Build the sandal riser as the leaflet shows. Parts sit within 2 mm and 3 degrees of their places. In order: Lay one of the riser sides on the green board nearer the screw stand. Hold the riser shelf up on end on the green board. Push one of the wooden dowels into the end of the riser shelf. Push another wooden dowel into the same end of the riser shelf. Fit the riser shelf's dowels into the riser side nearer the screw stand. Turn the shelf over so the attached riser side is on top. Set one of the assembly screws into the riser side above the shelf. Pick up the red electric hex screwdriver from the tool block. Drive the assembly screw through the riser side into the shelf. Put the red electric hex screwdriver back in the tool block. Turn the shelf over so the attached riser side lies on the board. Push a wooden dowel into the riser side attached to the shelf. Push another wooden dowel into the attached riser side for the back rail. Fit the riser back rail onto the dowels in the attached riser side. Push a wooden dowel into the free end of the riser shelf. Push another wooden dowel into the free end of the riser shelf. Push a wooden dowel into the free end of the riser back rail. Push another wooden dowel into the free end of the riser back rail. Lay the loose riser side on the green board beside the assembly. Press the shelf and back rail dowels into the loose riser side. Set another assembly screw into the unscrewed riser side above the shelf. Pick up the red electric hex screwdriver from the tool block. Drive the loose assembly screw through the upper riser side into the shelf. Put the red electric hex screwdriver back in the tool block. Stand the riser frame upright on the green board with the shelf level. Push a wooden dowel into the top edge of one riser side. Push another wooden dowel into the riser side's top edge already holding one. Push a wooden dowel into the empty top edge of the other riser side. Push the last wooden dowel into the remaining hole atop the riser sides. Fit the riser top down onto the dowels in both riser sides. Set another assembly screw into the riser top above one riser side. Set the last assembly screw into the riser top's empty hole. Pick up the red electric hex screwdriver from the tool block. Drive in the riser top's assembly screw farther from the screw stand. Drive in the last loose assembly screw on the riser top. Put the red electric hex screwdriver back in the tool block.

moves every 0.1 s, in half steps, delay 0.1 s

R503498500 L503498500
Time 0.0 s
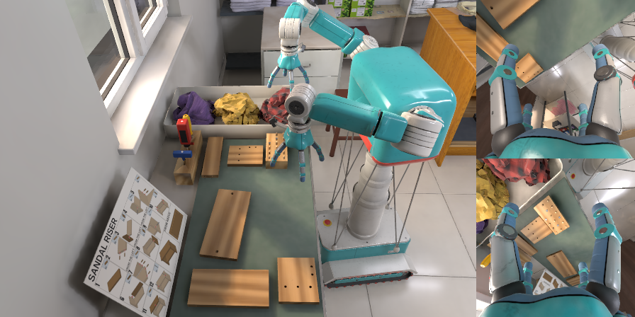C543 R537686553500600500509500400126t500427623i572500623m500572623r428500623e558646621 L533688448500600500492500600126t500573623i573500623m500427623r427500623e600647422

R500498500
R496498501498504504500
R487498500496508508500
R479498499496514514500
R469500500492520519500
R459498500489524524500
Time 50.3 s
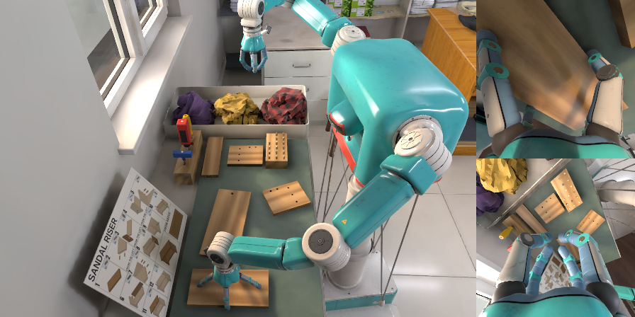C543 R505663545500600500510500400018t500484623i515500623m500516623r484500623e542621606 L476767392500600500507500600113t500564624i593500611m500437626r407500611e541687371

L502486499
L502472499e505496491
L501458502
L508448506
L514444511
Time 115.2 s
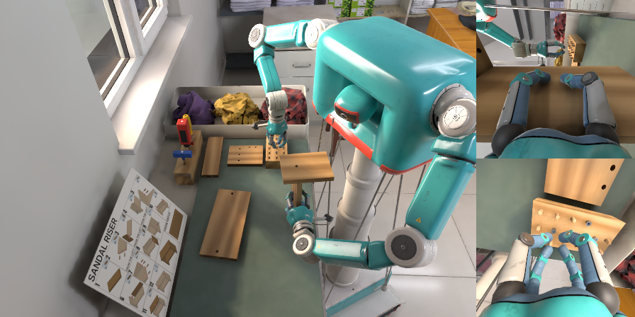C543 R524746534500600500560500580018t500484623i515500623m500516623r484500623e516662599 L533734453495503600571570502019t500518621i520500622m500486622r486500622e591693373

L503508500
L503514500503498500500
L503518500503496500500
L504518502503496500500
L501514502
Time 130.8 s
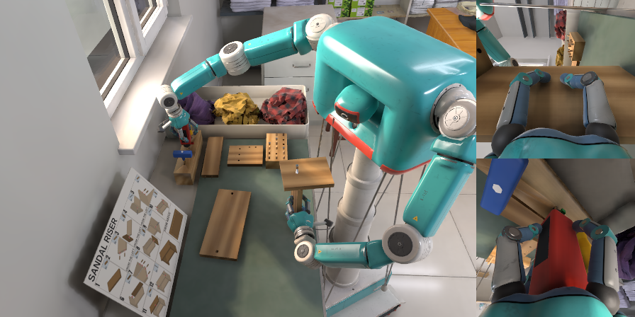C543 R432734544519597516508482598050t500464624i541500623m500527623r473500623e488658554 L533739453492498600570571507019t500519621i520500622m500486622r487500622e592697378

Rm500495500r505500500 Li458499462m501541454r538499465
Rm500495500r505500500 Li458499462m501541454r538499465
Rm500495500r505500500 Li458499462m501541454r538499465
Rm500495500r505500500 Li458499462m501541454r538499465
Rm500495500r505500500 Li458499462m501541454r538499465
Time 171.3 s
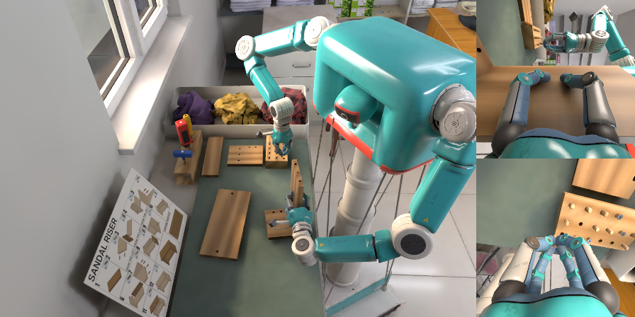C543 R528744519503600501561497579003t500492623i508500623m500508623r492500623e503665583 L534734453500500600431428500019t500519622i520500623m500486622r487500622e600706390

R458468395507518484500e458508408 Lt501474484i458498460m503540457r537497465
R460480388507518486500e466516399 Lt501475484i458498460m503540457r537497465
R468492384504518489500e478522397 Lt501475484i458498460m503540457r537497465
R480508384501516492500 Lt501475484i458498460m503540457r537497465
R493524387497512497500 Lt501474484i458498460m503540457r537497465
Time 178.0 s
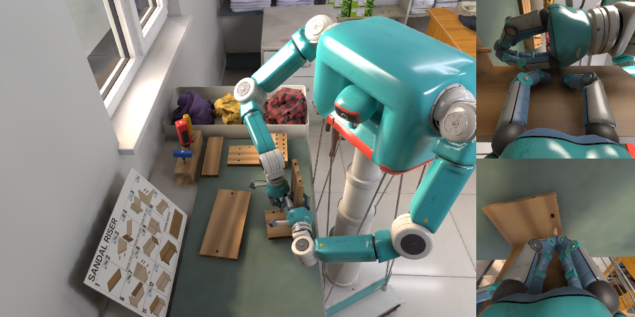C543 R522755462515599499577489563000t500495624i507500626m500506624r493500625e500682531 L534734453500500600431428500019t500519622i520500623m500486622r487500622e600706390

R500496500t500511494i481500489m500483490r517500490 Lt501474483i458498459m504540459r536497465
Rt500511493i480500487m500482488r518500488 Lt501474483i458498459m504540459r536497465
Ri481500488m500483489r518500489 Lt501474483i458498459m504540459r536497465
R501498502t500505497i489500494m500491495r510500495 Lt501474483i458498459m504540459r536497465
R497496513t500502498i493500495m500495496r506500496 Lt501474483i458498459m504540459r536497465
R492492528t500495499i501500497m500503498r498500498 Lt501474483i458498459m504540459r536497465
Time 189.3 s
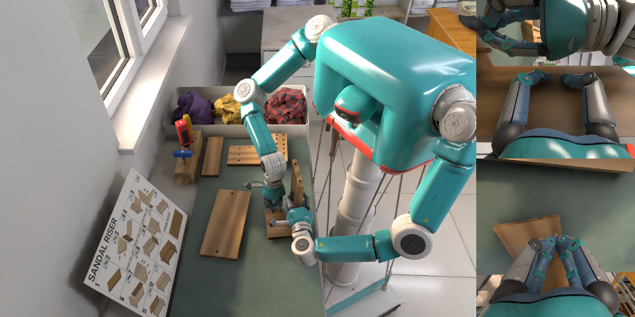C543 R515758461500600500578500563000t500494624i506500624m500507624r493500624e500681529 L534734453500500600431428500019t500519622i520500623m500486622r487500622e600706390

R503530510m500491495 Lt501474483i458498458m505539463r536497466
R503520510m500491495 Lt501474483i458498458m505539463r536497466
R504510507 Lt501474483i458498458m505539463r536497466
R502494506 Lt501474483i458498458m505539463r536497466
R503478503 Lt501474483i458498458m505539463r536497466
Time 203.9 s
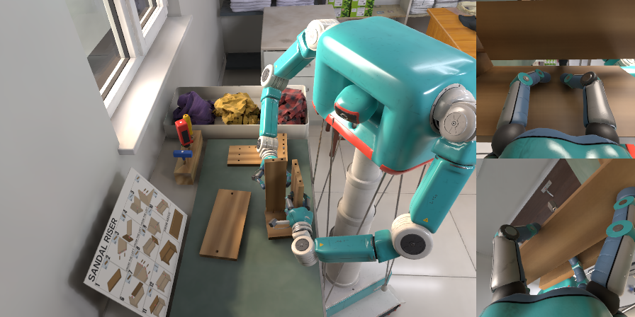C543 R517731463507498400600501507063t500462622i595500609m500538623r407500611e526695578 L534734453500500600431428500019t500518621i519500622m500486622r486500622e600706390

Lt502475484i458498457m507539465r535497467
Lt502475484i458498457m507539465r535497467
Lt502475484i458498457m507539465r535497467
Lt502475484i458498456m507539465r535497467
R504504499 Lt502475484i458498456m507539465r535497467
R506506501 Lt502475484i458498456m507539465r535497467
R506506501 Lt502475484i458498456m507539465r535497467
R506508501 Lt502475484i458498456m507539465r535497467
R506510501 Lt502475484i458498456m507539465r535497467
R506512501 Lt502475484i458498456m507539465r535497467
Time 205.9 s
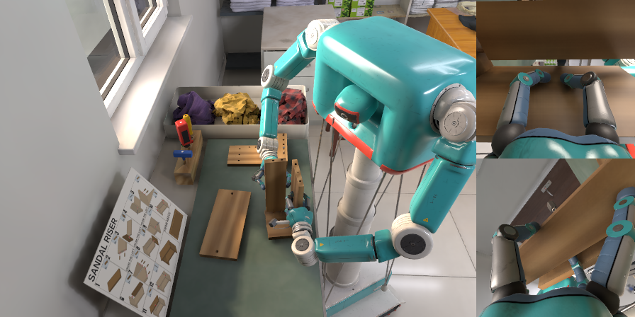C543 R517732463507498400600501507066t500460622i595500609m500539623r407500611e526695577 L534734453500500600431428500019t500518622i519500622m500486622r486500622e600706390

R501496523t500498500m500504500r501500501 Lt502475484i458497456m507539465r535497467
R498496535i500500501 Lt502475484i458497456m507539465r535497467
R497498541t500499500 Lt502475484i458497456m507539465r535497467
R499498540t500499500i500500499r498500499 Lt502475484i458497456m507539465r535497467
R498500530i501500499m500501500r497500498 Lt502475484i458497456m507539465r535497467
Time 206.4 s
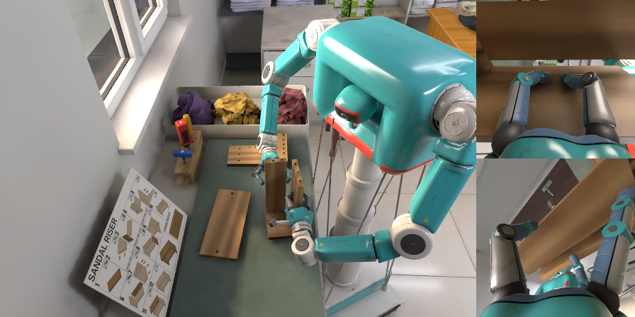C543 R517732470507497400600502507072t500457623i595500610m500543623r407500611e527693582 L534734453500500600431428500019t500518622i519500622m500486622r486500622e600706390

R500498518i502500498 Lt502475484i458497456m507539465r535497467
Rt500499501 Lt502475484i458497456m507539465r535497467
Rr499500499 Lt502475484i458497456m507539465r535497467
Rr499500499 Lt502475484i458497456m507539465r535497467
Lt502475484i458497456m507539465r535497467
Rt500499500m500501500 Lt502475484i458497456m507539465r535497467
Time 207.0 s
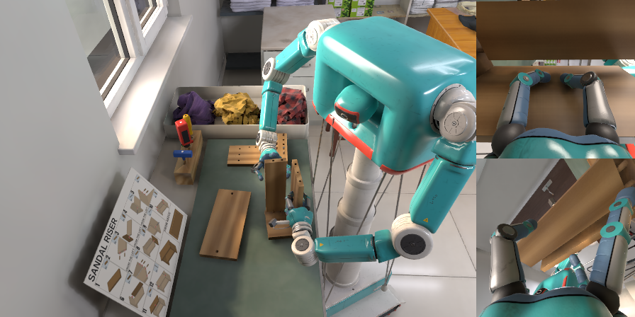C543 R517732474507497400600502507075t500456623i595500610m500544623r404500609e528691585 L534734453500500600431428500019t500518622i519500622m500486622r486500622e600706390

Rt500494502i497500503m500507502r505500504 Lt502475484i458497456m507539465r535497467
Rt500484502i489500508m500517502r513500509 Lt502475484i458497456m507539465r535497467
Rt500477501i481500512m500524501r520500513 Lt502475484i458497456m507539465r535497467
Rt500480498i482500510m500523498r519500511 Lt502475484i458497456m507539465r535497467
Rt500486498i488500506 Lt502475484i458497456m507539465r535497467
Rt500493498i496500501m500507498 Lt502475484i458497456m507539465r535497467
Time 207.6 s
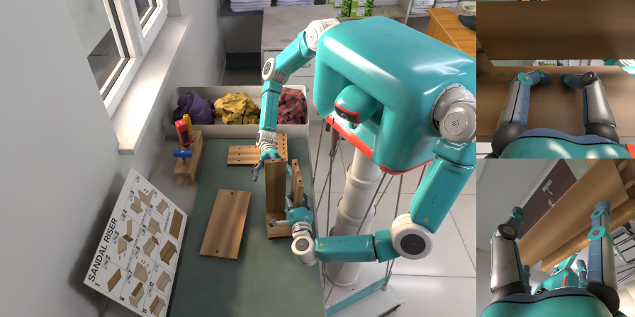C543 R517732474507497400600502507123t500432624i574500624m500568624r423500621e528691585 L534734453500500600431428500019t500518622i519500622m500486622r486500622e600706390

Rt500497499i501500498 Lt502475484i458497456m507539465r535497467
Ri503500498 Lt502475484i458497456m507539465r535497467
R495494504502500499500t500507500i497500497m500493500r507500500 Lt502475484i458497456m507539465r535497467
R484486508509502495500t500512500i492500497m500488500r512500500 Lt502475484i458497456m507539465r535497467
R463472515518506490500t500512500m500488500r512500500 Lt502475484i458497456m507539465r535497467
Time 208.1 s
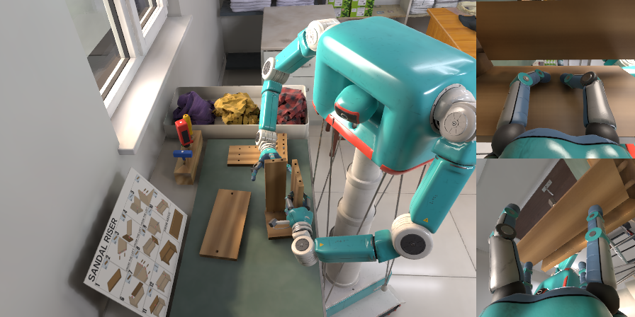C543 R516732474507498400600501507124t500431624i567500626m500569623r431500624e528691585 L534734453500500600431428500019t500518622i519500622m500486622r486500622e600706390

R438450522527512483500t500509499i495500497m500489499r511500499 Lt502475484i458497456m507539465r535497467
R423432526538516477500t500506500i492500499m500489500r511500500 Lt502475484i458497456m507539465r535497467
R421422526545518473500t500505500i489500500m500488500r512500500 Lt502475484i458497456m507539465r535497467
R428424520545516473500t500505500i488500500m500488500r512500500 Lt502475484i458497456m507539465r535497467
R449436511541514477500t500506500i489500500m500488500r512500500 Lt502475484i458497456m507539465r535497467
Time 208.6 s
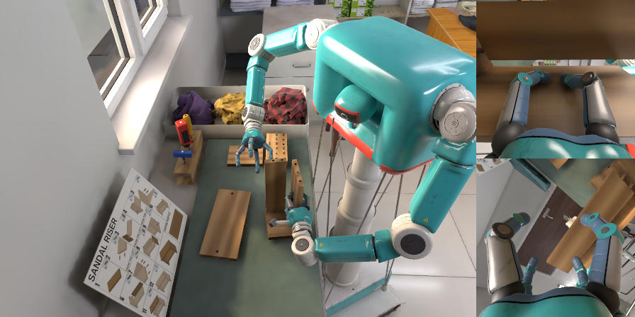C543 R498717481497530405598482491093t500444623i553500623m500551623r449500623e515670594 L534734453500500600431428500019t500518621i519500622m500486622r486500622e600706390

R465446505533512481500t500507500i489500500m500488500r512500500 Lt502475484i458497456m507539465r535497467
R473450504530510483500t500508500i488500500m500489500r512500500 Lt502475484i458497456m507539465r535497467
R474448500531510485500t500509500i489500500m500495500r505500500e455392464 Lt502475484i458497456m507539465r535497467
R479446494533510483500t500509500i495500500m500495500r505500500e462394456 Lt502475484i458497456m507539465r535497467e502500499
R485446491534508482500t500511500i496500500e469402453 Lt502475484i458497456m507539465r535497467
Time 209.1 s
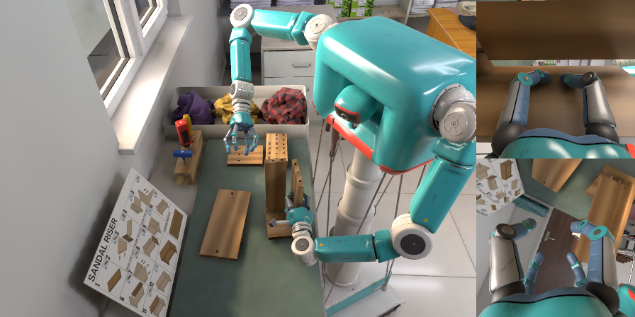C543 R489704482495559419592471473068t500456623i537500623m500537623r463500623e499638589 L534734453500500600431428500019t500518621i519500622m500486622r486500622e600706390

R492438484539510481500t500505499i491500498m500490498r510500498e473406445 Lt502475484i458497456m507539465r535497467
R506428472548512476500t500517495i473500490m500474490r527500490e472414428 Lt502475484i458497456m507539465r535497467
R527426460555514476500t500504499i494500499m500495499r506500499e469424412 Lt502475484i458497456m507539465r535497467
R549432450558512479500t500500501i507500502m500507502r493500502e469430386 Lt502475484i458497456m507539465r535497467
R570450443557512484500 Lt502475484i458497456m507539465r535497467
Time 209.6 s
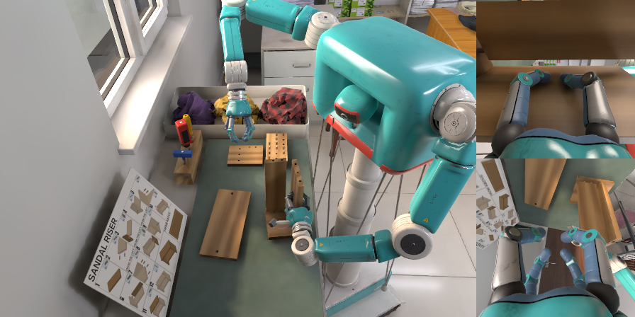C543 R492688476503587451581470450038t500470621i522500620m500521619r479500619e491615572 L534734453500500600431428500019t500518621i519500622m500486622r486500622e600706389

R587474439553510493500i510500502 Lt502475484i458497456m507539465r535497467
R593506447548510499500 Lt502475484i458497456m507539465r535497467
R590532458541508506500m500502500 Lt502475484i458497456m507539465r535497467
R572542472529506507500e514498375 Lt502475484i458497456m507539465r535497467
R547538485518504506500e516504412 Lt502475484i458497456m507539465r535497467
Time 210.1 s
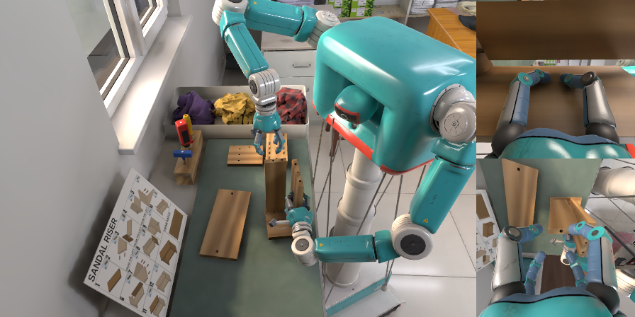C543 R514688463502600493575494435055t500465623i534500623m500534623r466500623e488604531 L534734453500500600431428500019t500518621i519500622m500486622r486500622e600706389

R523524494508502504500 Lt502475484i458497456m507539465r535497467
R510510500 Lt502475484i458497456m507539465r535497467
Lt502475484i458497456m507539465r535497467
Lt502475484i458497456m507539465r535497467
Lt502475484i458497456m507539465r535497467
R500502500 Lt502475484i458497456m507539465r535497467
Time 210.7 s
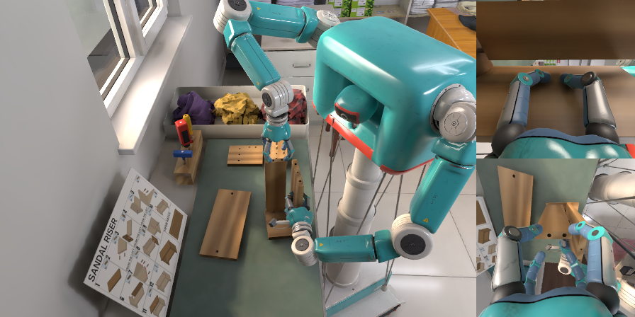C543 R519693462500600499574500433056t500465623i535500623m500535623r466500623e490605519 L534734453500500600431428500019t500518621i519500622m500486622r486500622e600706389

R497508500 Lt502475484i458497456m507539465r535496467
R497524500502498499500 Lt502475484i458497456m507539465r535496467
R497542500 Lt502475484i458497456m507539465r535496467
R497560500500498500500 Lt502475484i458497456m507539465r535496467
R498570501 Lt502475484i458497456m507539465r535496467
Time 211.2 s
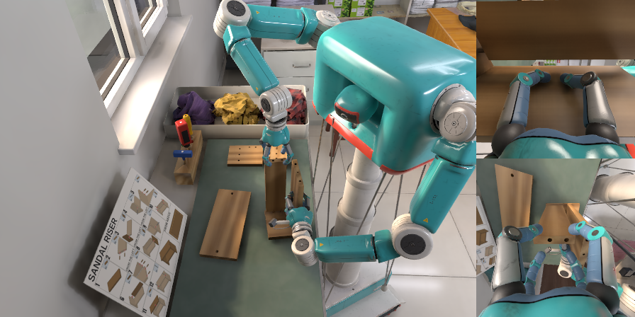C543 R518698462501600500575499434056t500465623i535500623m500535623r466500623e489609518 L534734453500500600431428500019t500518621i519500622m500486622r486500622e600706389

R501572502 Lt502475484i458497456m507539465r535496467
R503572503e498548481 Lt502475484i458497456m507539465r535496467
R502568506e500544482 Lt502475484i458497456m507539465r535496467
R501564507 Lt502475485i458497456m507539465r535496467
R502558509 Lt502475485i458497456m507539465r535496467
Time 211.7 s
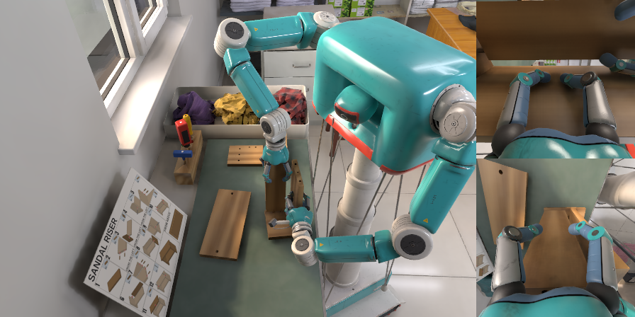C543 R518718462501600500575499434056t500465623i535500623m500535623r466500623e488622513 L534734453500500600431428500019t500518621i519500622m500486622r486500622e600706389

R504560515 Lt502475484i458497456m507539465r535496467
R500496500500500500500 L500496500500500500500t502475484i458497456m507539465r535496467
R497496500 Lt502475484i458497456m507539465r535496467
Lt502475484i458497456m507539465r535496467
Lt502475484i458497456m507539465r535496467
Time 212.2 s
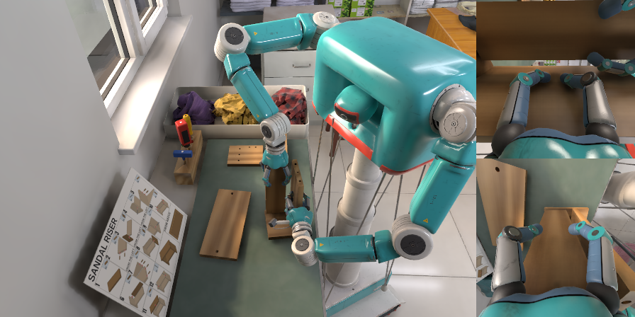C543 R517722462500600498575499434056t500465623i535500623m500535623r466500623e488625513 L534734453500500600431428500019t500518622i519500622m500486622r487500622e601706389

Lt502475484i458497456m507539465r535496467
Lt502475484i458497456m507539465r535496467
R501492502 Lt502475484i458497456m507539465r535496467
R501482502 Lt502475484i458497456m507539465r535496467
R503462500 Lt502475484i458497456m507539465r535496467
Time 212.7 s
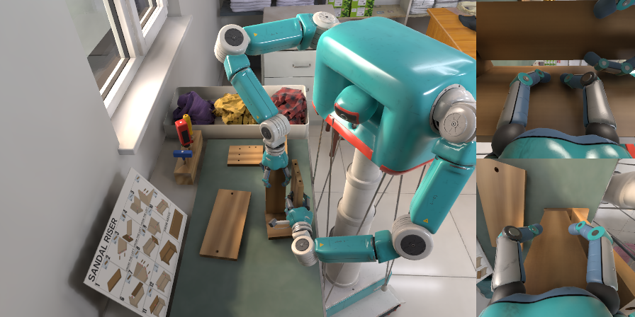C543 R517722462500600498575499434056t500465623i535500623m500535623r466500623e488625513 L534734453500500600431428500019t500518622i519500622m500486622r487500622e601706389

R502444499498500501500 Lt502475484i458497456m507539465r535496467
R500430500 Lt502475484i458497456m507539465r535496467
R501424502e504446517 Lt502475484i458497456m507539465r535496467
R501428502e505448516 Lt502475484i458497456m507539465r535496467
R501438502e507458512 Lt502475484i458497456m507539465r535496467
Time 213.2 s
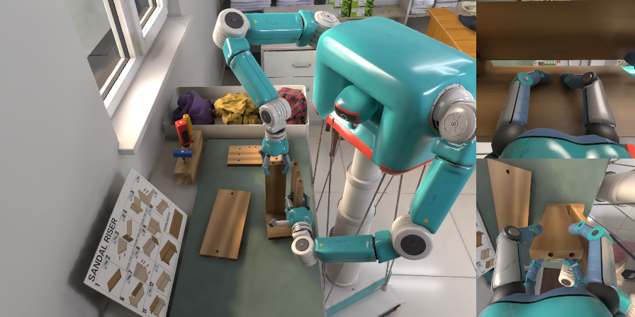C543 R517706462499600498575499434056t500465623i535500623m500535623r466500623e488615516 L534734453500500600431428500019t500518622i519500622m500486622r487500622e601706389

R502454499 Lt502475484i458497456m507539465r535496467
R500468500 Lt502475484i458497456m507539465r535496467
R501482502 Lt502475484i458497456m507539465r535496467
Lt502475484i458497456m507539465r535496467
Lt502475484i458497456m507539465r535496467
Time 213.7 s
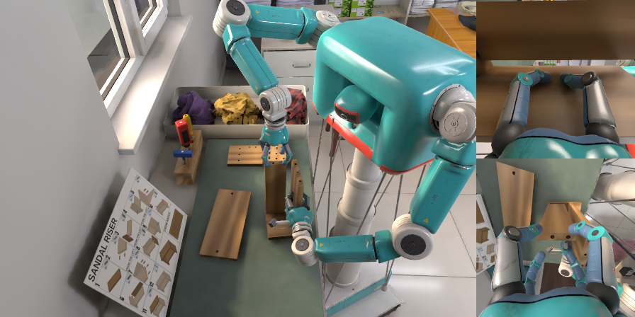C543 R517697462500600498576499434056t500465623i535500623m500535623r466500623e489608519 L534734453500500600431428500019t500518622i519500622m500486622r487500622e601706389

Lt502475484i458497456m507539465r535496467
Lt502475484i458497456m507539465r535496467
R503506500502500499500 Lt502475484i458497456m507539465r535496467
R504516499 Lt502475484i458497456m507539465r535496467
R503534497503500500500 Lt502475484i458497456m507539465r535496467
R502554499503500500500 Lt502475484i458497456m507539465r535496467
